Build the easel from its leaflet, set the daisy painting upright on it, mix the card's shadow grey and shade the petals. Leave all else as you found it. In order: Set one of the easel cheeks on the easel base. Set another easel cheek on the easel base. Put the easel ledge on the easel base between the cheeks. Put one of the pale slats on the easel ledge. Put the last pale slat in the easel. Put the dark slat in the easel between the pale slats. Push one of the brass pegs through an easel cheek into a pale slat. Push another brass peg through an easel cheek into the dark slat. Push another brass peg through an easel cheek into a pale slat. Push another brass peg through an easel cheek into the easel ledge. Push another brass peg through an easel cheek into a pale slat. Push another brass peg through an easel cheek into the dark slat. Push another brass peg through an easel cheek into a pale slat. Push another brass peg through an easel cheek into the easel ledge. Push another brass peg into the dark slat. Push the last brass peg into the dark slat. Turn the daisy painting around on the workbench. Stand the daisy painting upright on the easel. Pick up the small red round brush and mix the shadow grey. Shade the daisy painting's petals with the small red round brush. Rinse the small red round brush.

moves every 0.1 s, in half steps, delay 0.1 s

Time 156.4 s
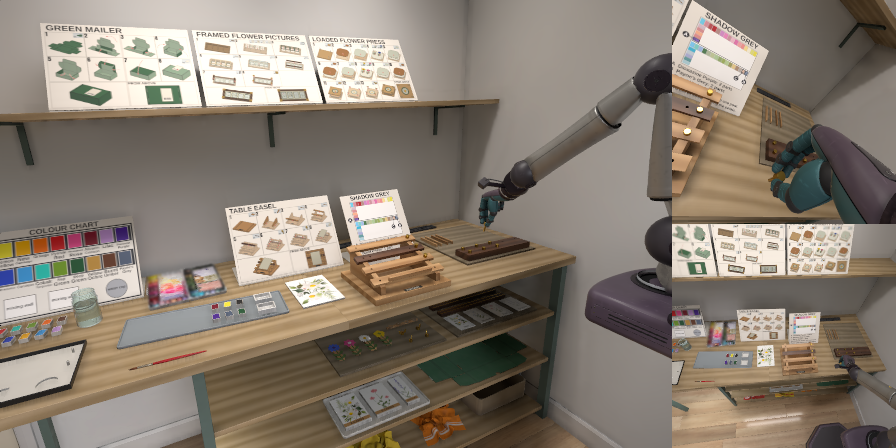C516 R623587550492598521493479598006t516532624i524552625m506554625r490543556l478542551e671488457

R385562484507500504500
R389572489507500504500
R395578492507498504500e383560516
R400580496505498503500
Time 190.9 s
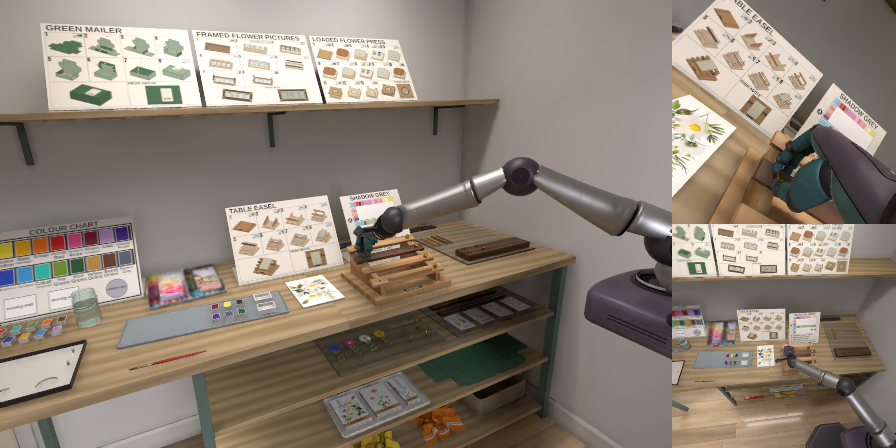C516 R521614553488595529461469586006t515532624i524552625m506554625r490543556l478542551e618540486

Rt500497500i500504500m500504500
Rt500495500i500506500m500506500
Rt500493500i501511500m500513500r500499502l501498503
Rt500496500i501516500m501514500r500497504l500499503
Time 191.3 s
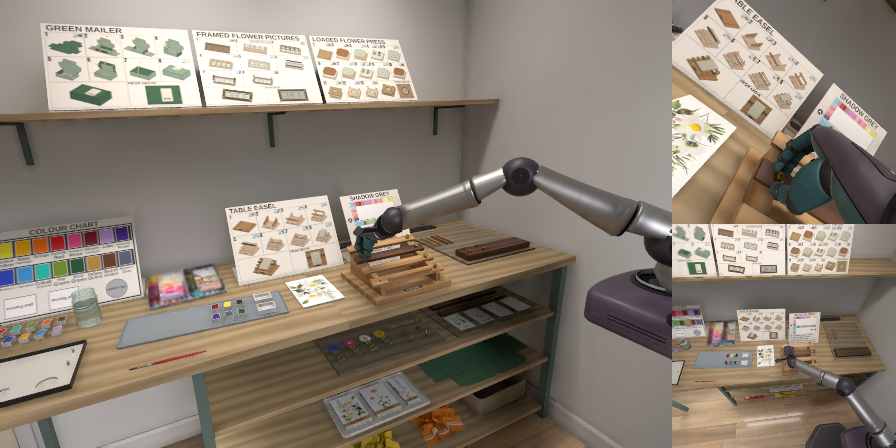C516 R520614553488595529460469586013t515528624i523554624m506557624r490543557l478542552e618540486

Rt500501500i501517501m501513501r500497504l501498505
Ri500514501m501506501r500497504l500500503
Ri500501501m500498501r500499503l501500503
Ri500495501m500496500
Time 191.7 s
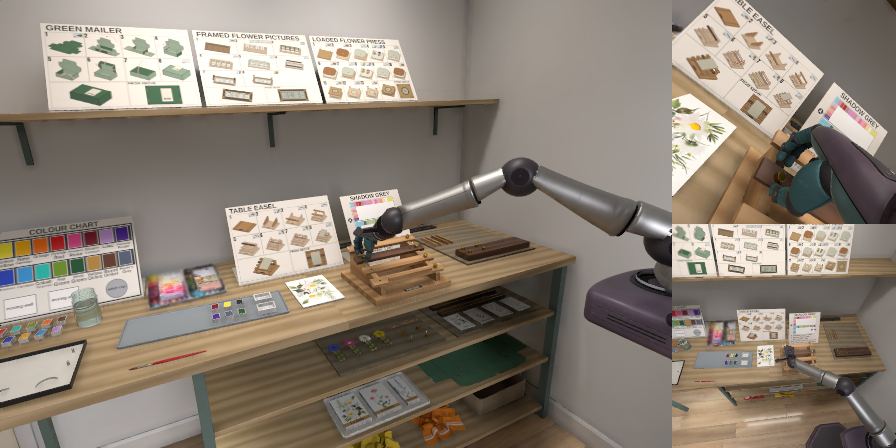C516 R521614553488595529460469586030t515527624i524573625m507571625r490539562l478540557e618540486

Rm500496500r500500502
R502498499r500500502l500500501
hold
R506492500r500501501l500499501
R523464500498502500500r500501501
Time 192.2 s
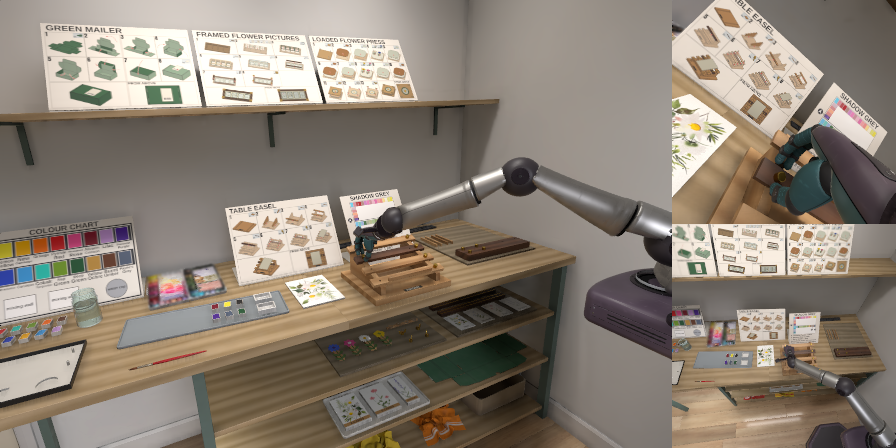C516 R521614553488595529460469586025t515527624i524567626m507567625r490539565l478540558e618540486

R545434503498504500500
R574424518497506497500
R596434538495508497500
R610450556493508496500l501500500e568434532
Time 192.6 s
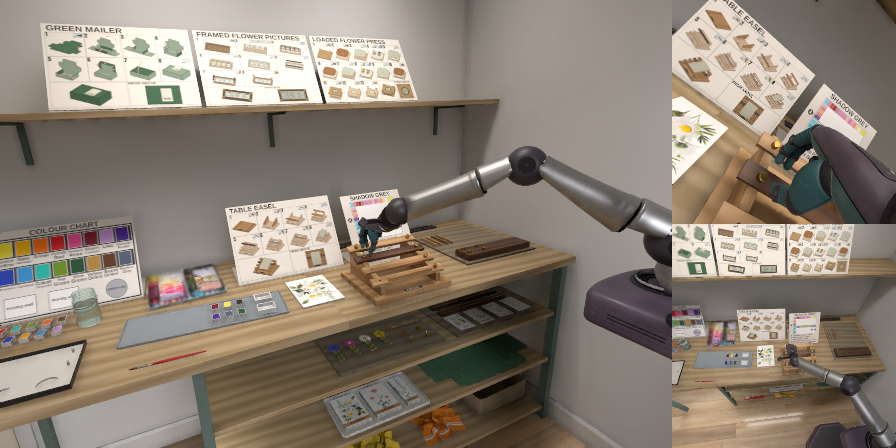C516 R526606554488595528462470587024t515527624i524567626m507567625r490540566l478539559e623531486

R613460561490510498500e572442534
R614468564490510498500e570450532
R616476562490510498500e567458529
R618486564493510496500e565464527
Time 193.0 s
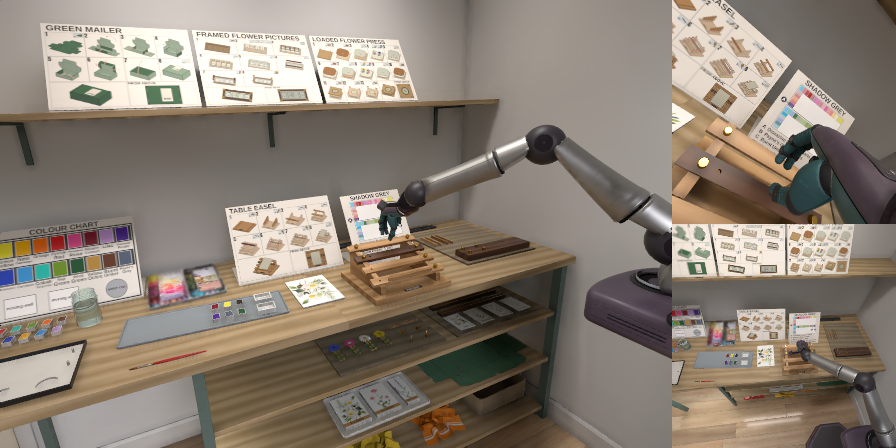C516 R545599564491597524466475591024t515527624i524567626m507567625r490540566l479539559e635520491

R618492564493510496500
R618496564493510496500
R618498563490510498500
R618496564490510498500
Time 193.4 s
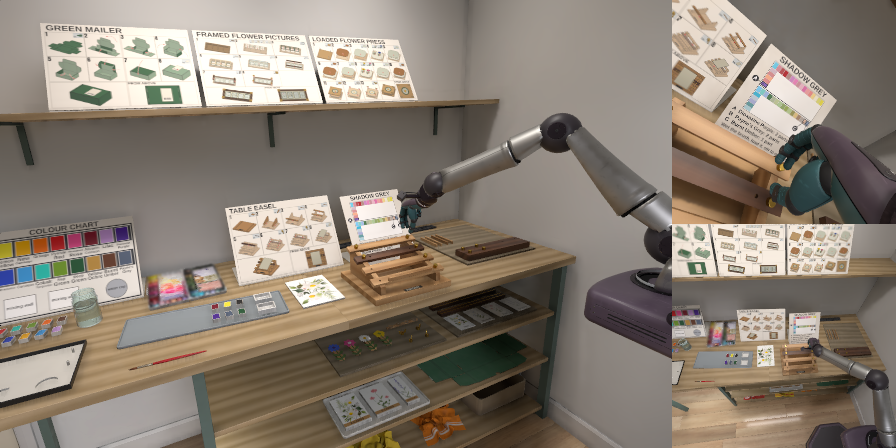C516 R565597575495598520471480594024t515527624i524567626m507567625r490540566l479539559e646514495

R620496565490510498500
R620496565492510498500
R620498565492510498500e566496533
R620500565492510498500
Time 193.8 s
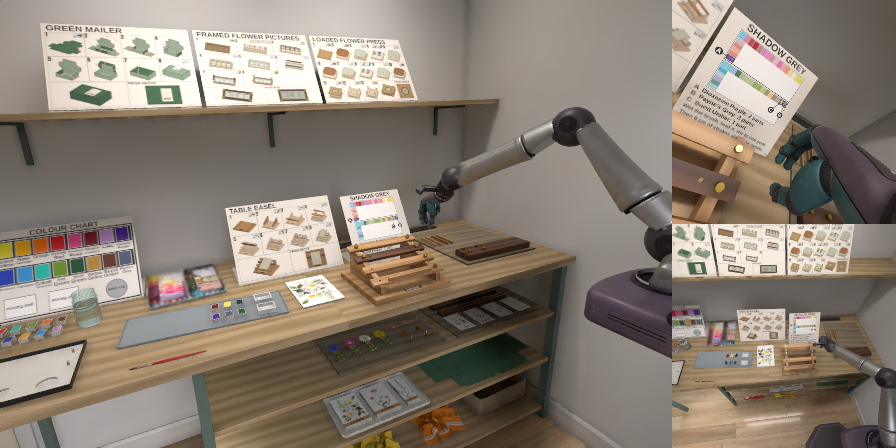C516 R585597586497599515477485596024t515527624i524567626m507567625r490540566l479539559e656511500

R618498564492510498500
R618504564490510498500
R616510562490510500500
R614526562492508500500
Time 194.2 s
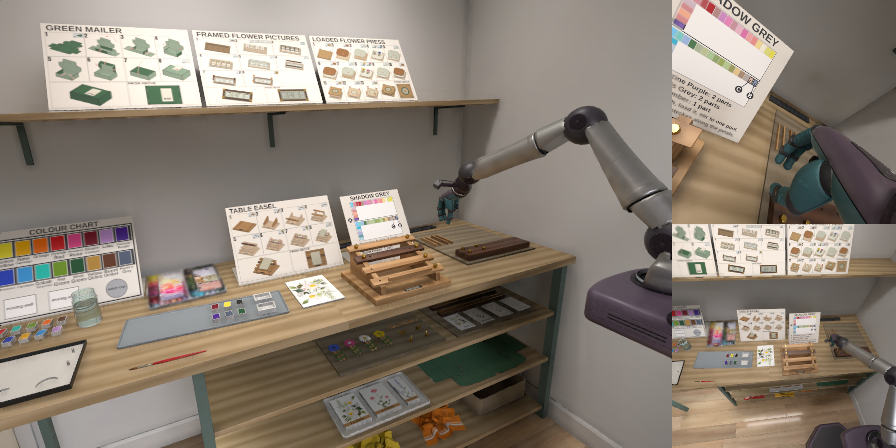C516 R605597597499600510482490598024t515527624i524567626m507567625r490540566l479539559e667511505

R613540561492508500500
R607554558492508498500e549540545
R602566554492508498500e546548547
R596574553494508499500e542554548
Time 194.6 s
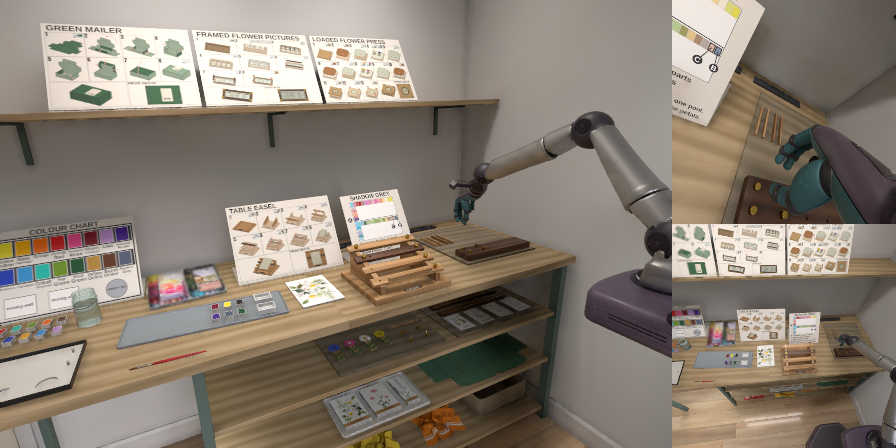C516 R625603608500600504487496599024t515527624i524567626m507567625r490540566l479539559e676515512

R591578549494508500500
R569584536
R544586521498504500500
R518564509
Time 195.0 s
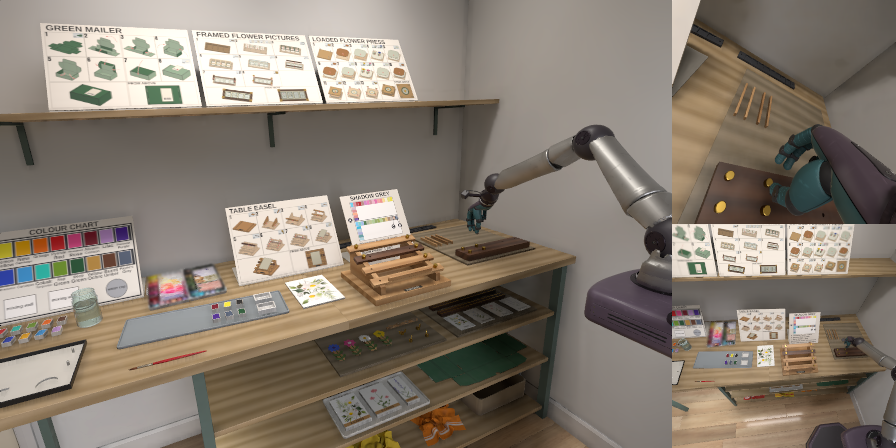C516 R640617617500600500492500600024t515527624i524567626m507567625r490540566l479539559e683525519

R506532501
hold
hold
hold
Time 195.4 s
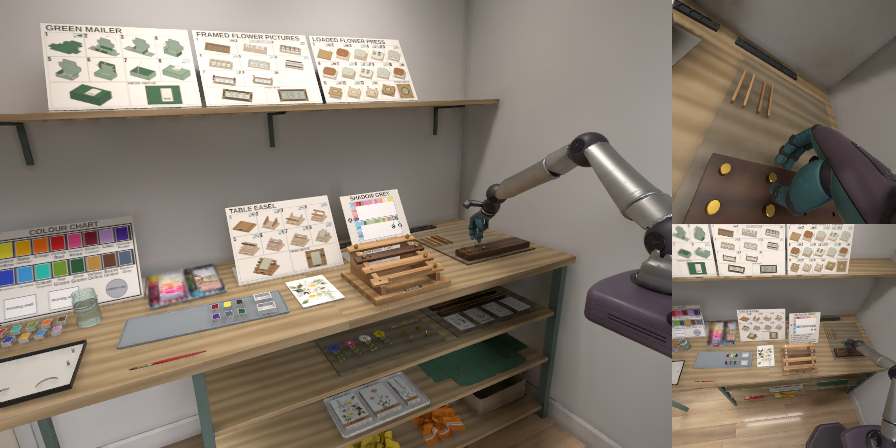C516 R642625618501600500493500600024t515527624i524567626m507567625r490540566l479539559e682529522

hold
hold
hold
R499498498
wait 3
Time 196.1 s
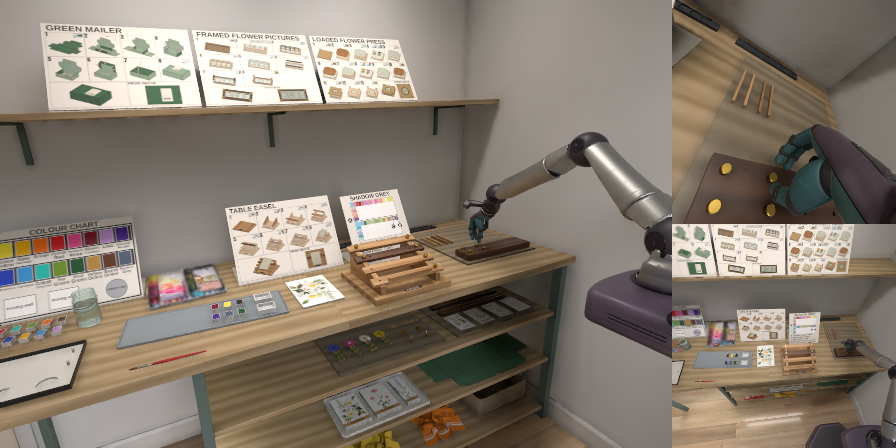C516 R642625618501600500493500600024t515527624i524567626m507567625r490540566l479539559e682529522

R502512500
R502524500
R504536501
R502534500
R502524500
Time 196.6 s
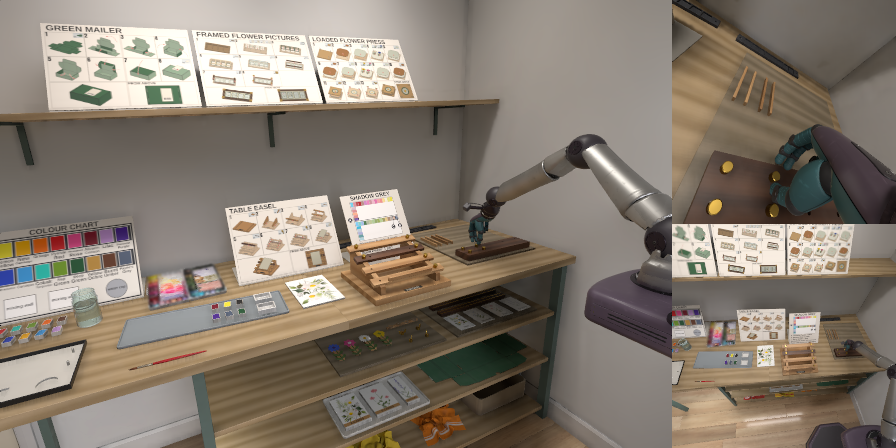C516 R642629618501600500493500600024t515527624i524567626m507567625r490540566l479539559e681531523

hold
hold
Rt500505500i500494500m500495500
hold
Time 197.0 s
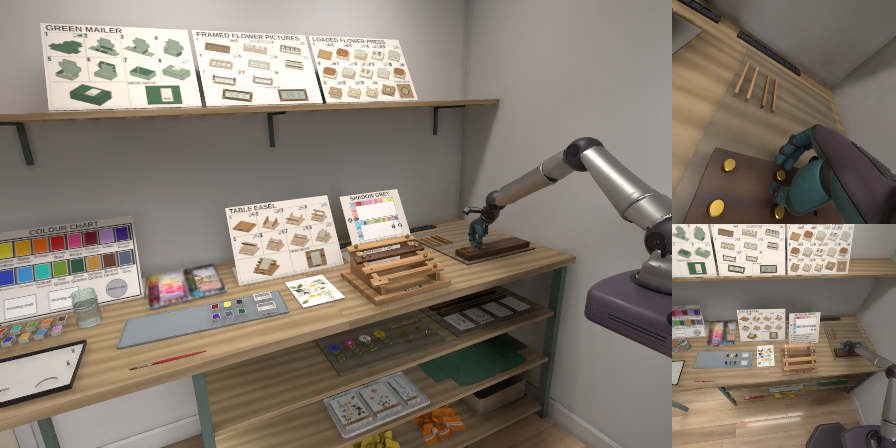C516 R643631618501600500493500600024t515527624i524567626m507567625r490540566l479539559e681532524

Ri500493500m500494500
Rt500505500i500498499m500494500
Rt500505500m500494500
Rt501500500m500494500
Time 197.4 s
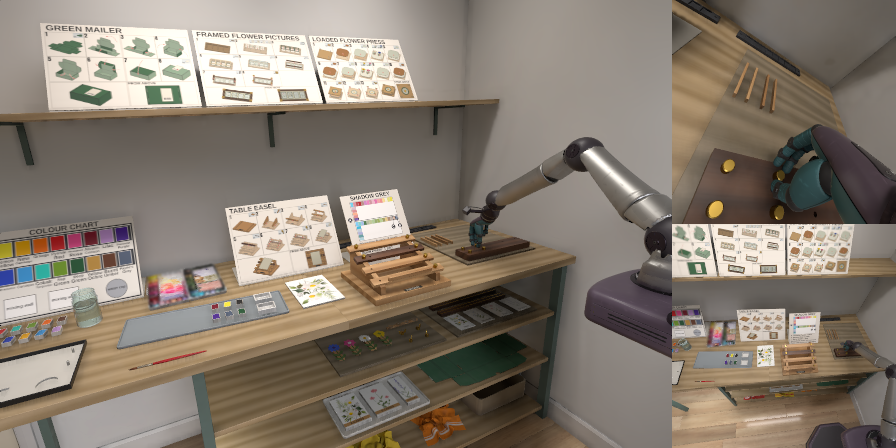C516 R643631619501600500493500600014t515532624i524562626m507560626r490540566l479539559e681532524

Rt500499500m500494500
Rt501504499i499498500m499498499
Rt501510497i499496499m499498498r500501498l500500499
Rt501515495i499494498m499497497r500500497l500500497
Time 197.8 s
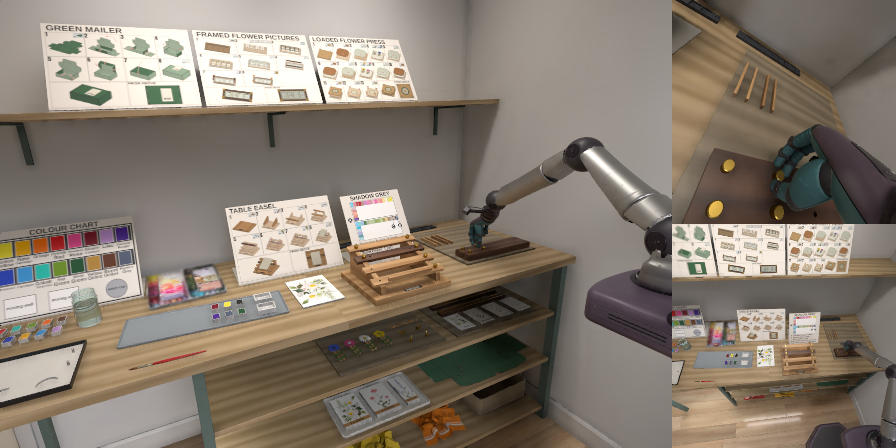C516 R643631619501600500493500600012t515532625i524561625m507555626r490540566l479539559e681532524

R500498498t501513496l501500497
R500480498t500510497m500494497r500500497
R500458500r500500497l501501498
R500440500l500500498
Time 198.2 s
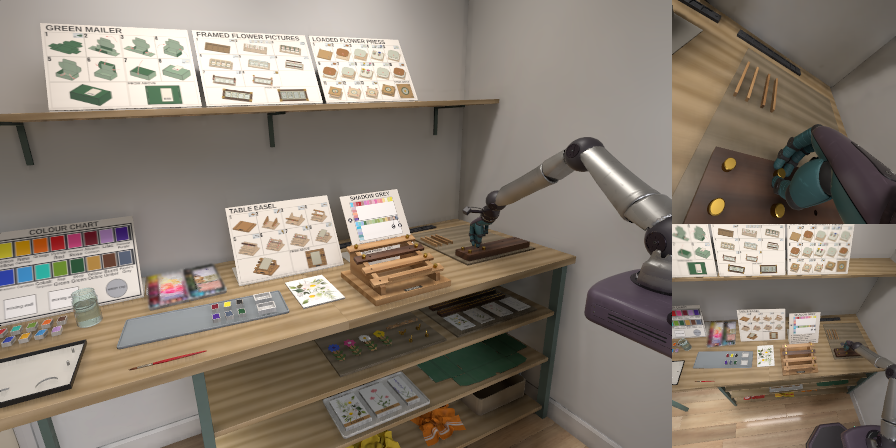C516 R643631618501600500493500600006t516536624i523558624m506556625r490540563l479539556e681532523

R500438498t499509497r500500497l500500498
R500456498l500500498
hold
R502492499r500501498l500501498
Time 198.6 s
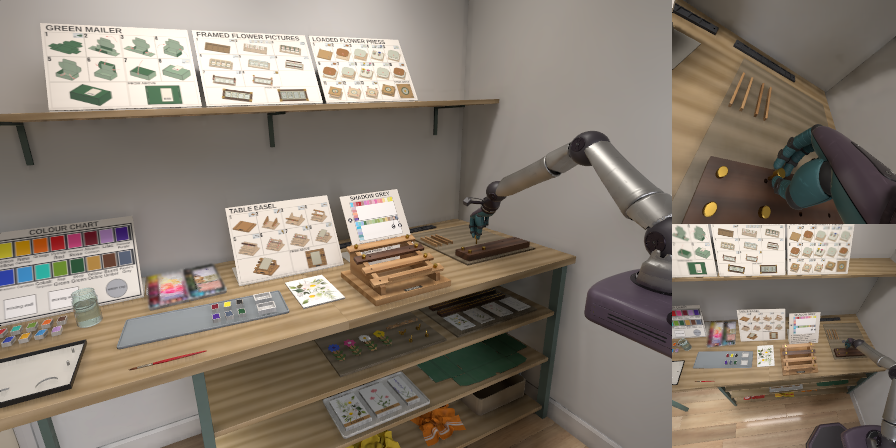C516 R642622618501600500493500600006t516536624i523558624m506556625r490540559l479540554e682527521

hold
hold
R475468477502498500500r500501499l500501499e495478486
R449438458506496501500e485454468
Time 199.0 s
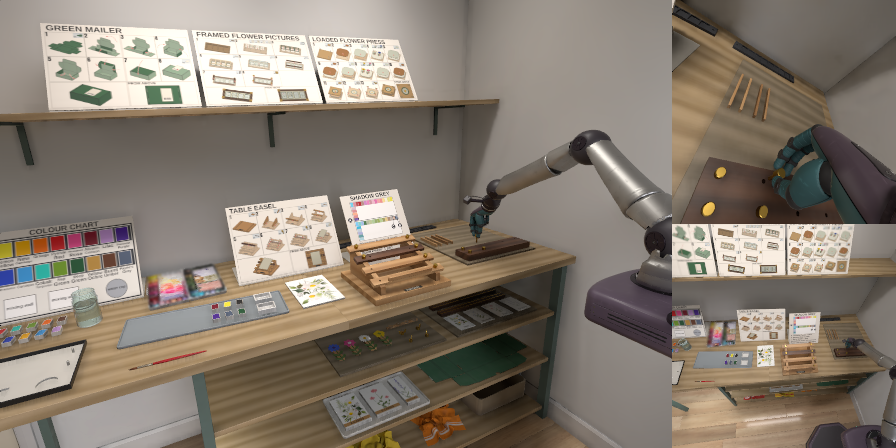C516 R643621618501600500493500600006t516536624i523558624m506556625r490541558l478541552e683527521

R426410442508494502500
R422406439508492500500t498508497r499501499
R420410439506492500500
R417418436506492500500
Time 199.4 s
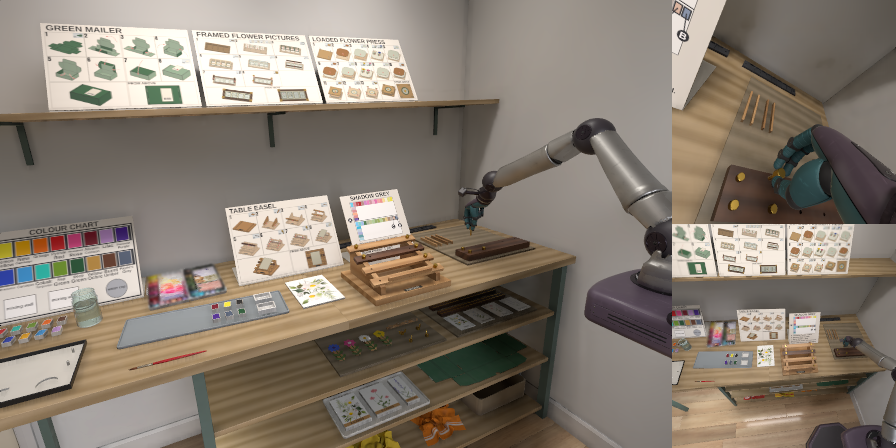C516 R632609611500600504490496599006t516536624i523558624m506556625r490542557l478542551e679518514

R412432431508492502500
R405446425510492502500
R402466422510492502500e454470453
R396482420510490502500
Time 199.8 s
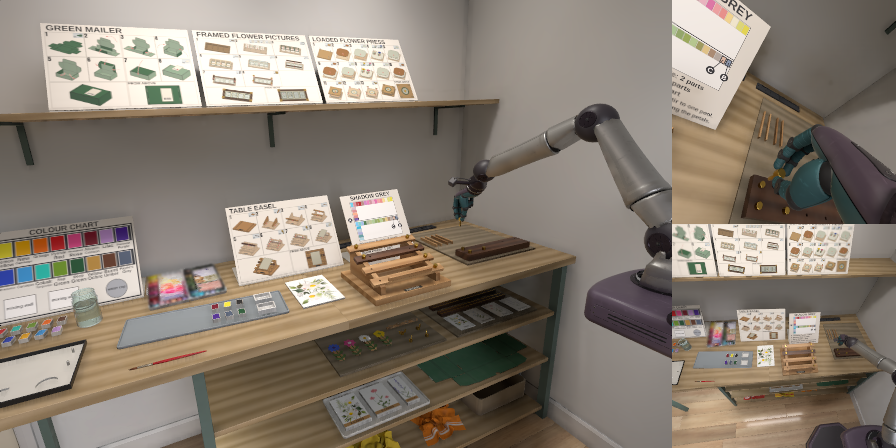C516 R617596600499600509485491598006t515536623i523558624m506556625r490542556l478542551e673509504

R396492420510490500500
R395496418510490500500
R395498418510490502500
R397498419510490502500e445498466
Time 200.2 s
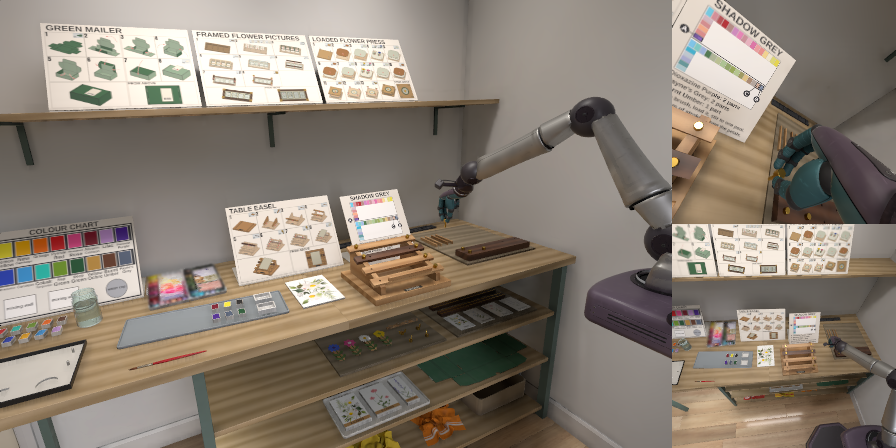C516 R601594588498599514480486597006t515536623i523558624m506556625r490542556l478542551e663505496

R397498419510490502500e448502468
R397498419510490502500
R397500419509490504500
R397498419511490505500
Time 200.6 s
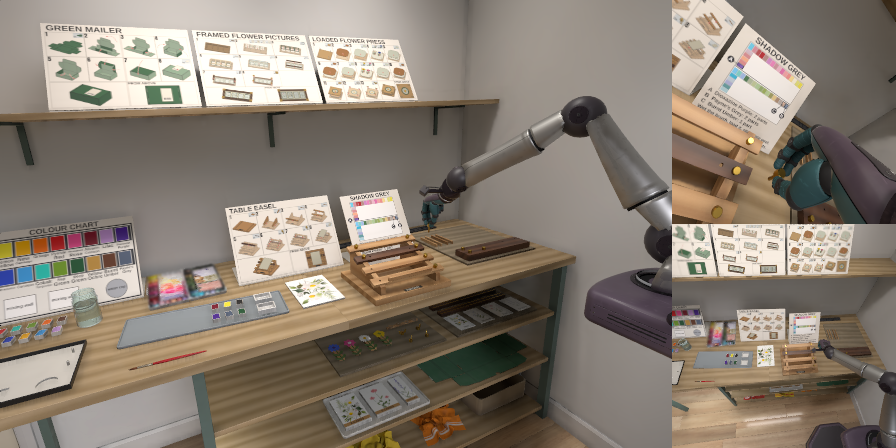C516 R580594573496598520474479594006t515536623i523558624m506556625r490542556l478542551e654505490

R397500419512490503500
R397502419510490502500
R397510419510490502500e442528477
R398514421509492504500
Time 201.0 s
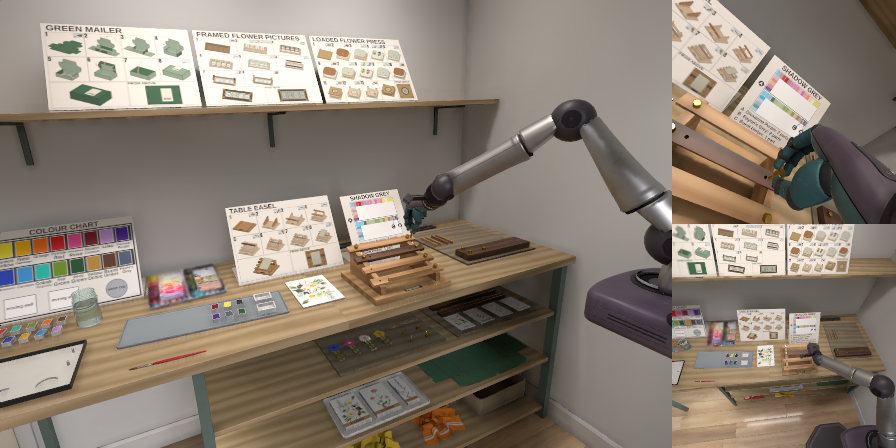C516 R561595559493596526469473591006t515536623i523558624m506556625r490542556l478542551e644507484

R400524421511490505500
R400530421511490505500
R402538422509490504500
R407544427509492504500
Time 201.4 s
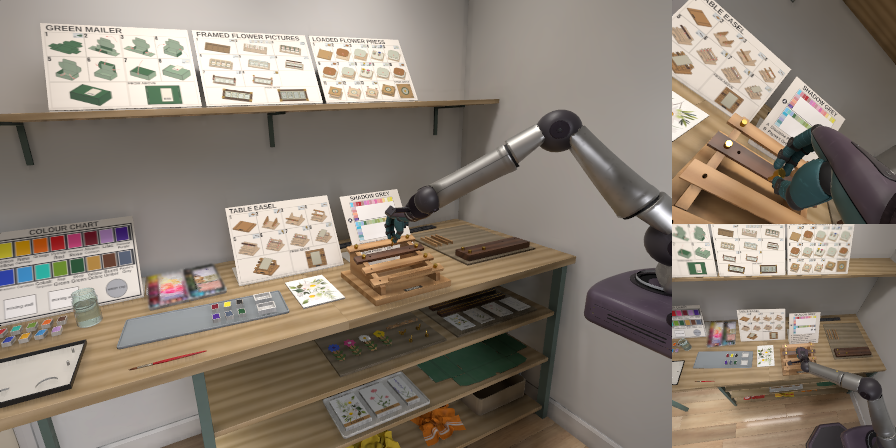C516 R543598546489594531464467587006t515536623i523558624m506556625r490542556l478542551e634513480

R427554453507494504500
R451558480
R478544499
Rt498508498r500501499
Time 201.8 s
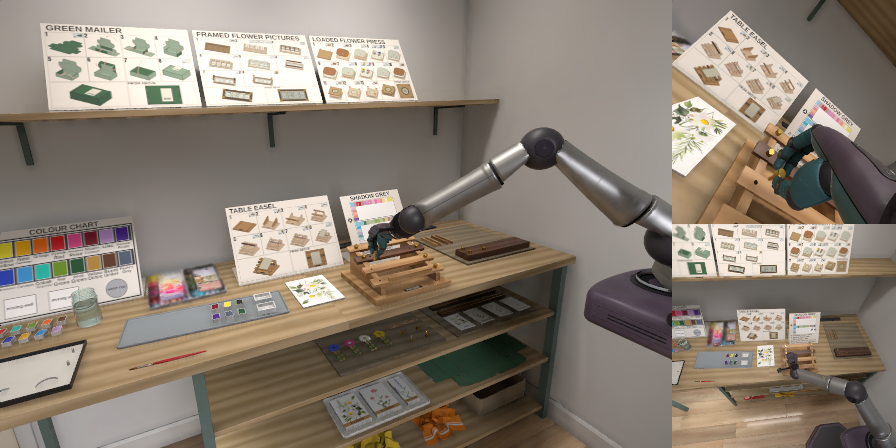C516 R529607537486593535462463584006t515536623i523558624m506556625r490542556l478542551e623523476

hold
hold
Rt498507498m500495498
Rt499505498i500499500m500496498
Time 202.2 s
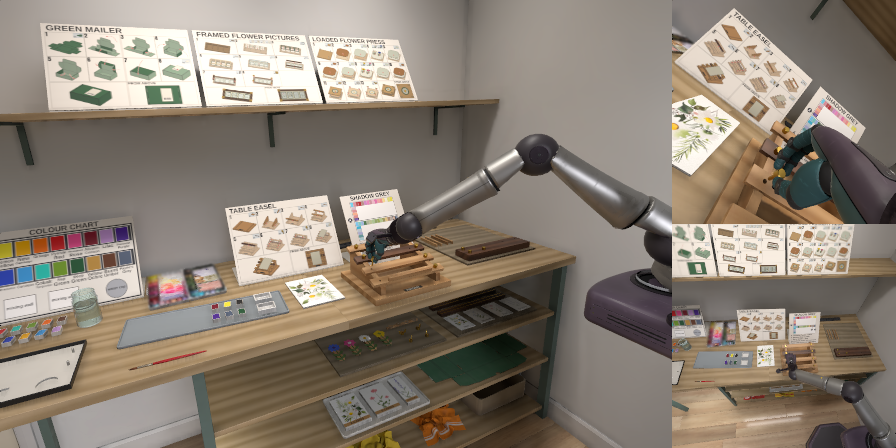C516 R528610537486593535462462584006t514536624i523557624m506556625r490543556l478542551e621525476

hold
R504496499
hold
hold
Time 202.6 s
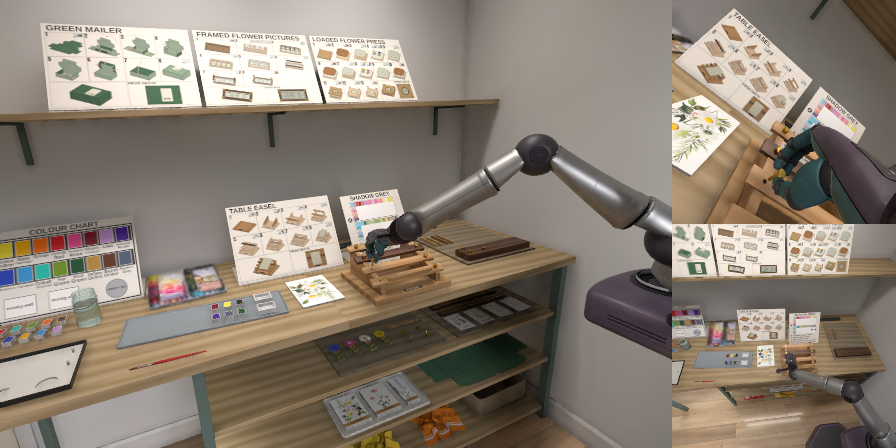C516 R528610537486593535462462584007t514535624i523557624m507557625r490543556l478542551e621525476

R504498501
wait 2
R502506500
R501516502
R499522504e491520512
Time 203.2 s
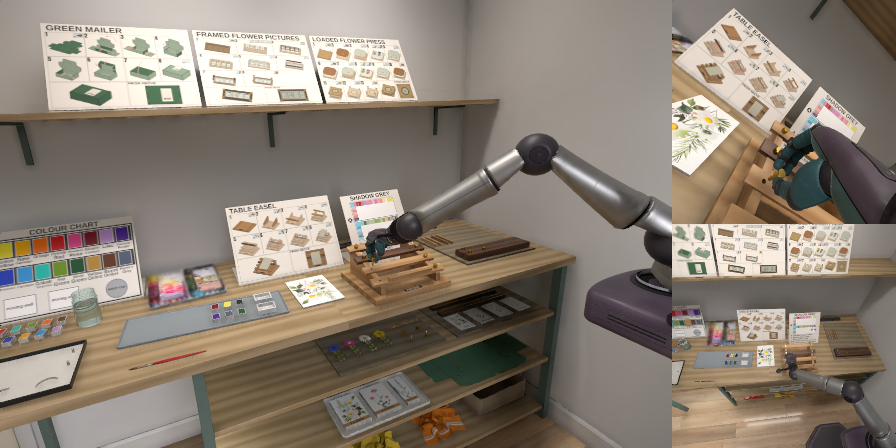C516 R528610537486593535462462584007t514535624i523557624m507557625r490543556l478542551e621525476

R499520506
hold
hold
R502498499
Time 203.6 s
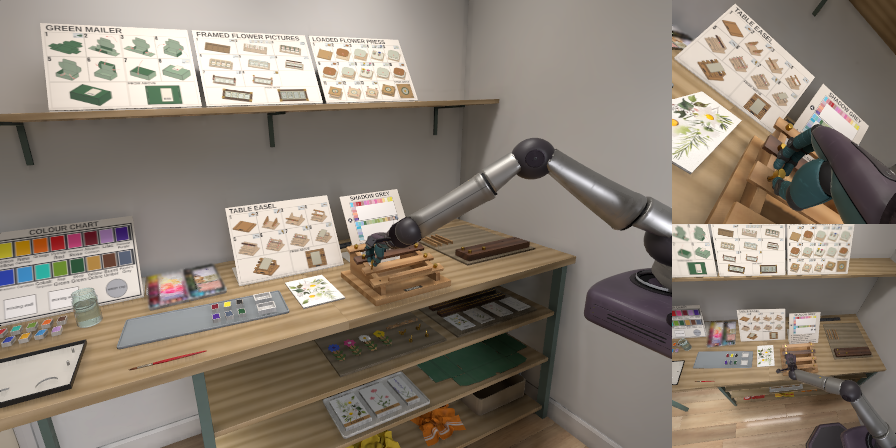C516 R528614538486593535462463584007t514535624i523557624m507557625r490543556l478542551e620528478

hold
hold
R502500499
R502502499
R500506500
